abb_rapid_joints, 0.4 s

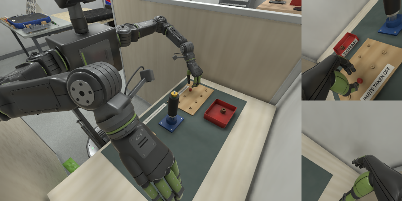R joints 108 36 -90 65 -100 74 -149, 653 -243 310, 0 0 -100, 100 0 0, 96, tips 15 -12 123, 21 106 124, 4 106 125, -13 107 122, -28 104 102. L joints 77 89 -91 110 83 -40 3, 434 402 71, 0 -1 -100, -94 33 0, 28, tips 15 -25 125, 24 -68 125, 6 -69 125, -10 -40 66, -22 -40 59. Torso joints 326. Base. Camera 739 -344 645, -49 55 -68, 77 64 -3
T_ROB_R: MoveAbsJ [108.0,35.6,-90.1,65.4,-99.6,73.6,-148.8], vmax, fine, tool0;
T_ROB_R: g_MoveTo 96.0;
T_ROB_R: Set_thumb [14.9,-12.0,123.1];
T_ROB_R: Set_index [21.1,105.7,124.2];
T_ROB_R: Set_middle [3.9,106.3,125.3];
T_ROB_R: Set_ring [-12.6,106.7,121.6];
T_ROB_R: Set_little [-28.2,104.4,102.2];
T_ROB_L: MoveAbsJ [76.6,88.7,-90.6,109.5,83.4,-39.7,2.9], vmax, fine, tool0;
T_ROB_L: g_MoveTo 28.1;
T_ROB_L: Set_thumb [14.8,-25.2,124.6];
T_ROB_L: Set_index [23.7,-68.2,125.3];
T_ROB_L: Set_middle [5.9,-68.6,124.7];
T_ROB_L: Set_ring [-10.0,-39.9,65.8];
T_ROB_L: Set_little [-21.7,-39.6,59.3];
Set_torso [326.2];
Set_base [0.0,0.0,0.0];

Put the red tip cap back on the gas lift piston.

T_ROB_L: MoveAbsJ [74.8,88.2,-91.7,108.4,82.7,-37.0,2.4], vmax, fine, tool0;
T_ROB_L: g_MoveTo 28.3;
T_ROB_L: Set_thumb [14.7,-25.2,124.7];
T_ROB_L: Set_index [23.5,-67.9,125.3];
T_ROB_L: Set_middle [5.9,-68.5,124.8];
T_ROB_L: Set_little [-21.5,-39.6,59.3];
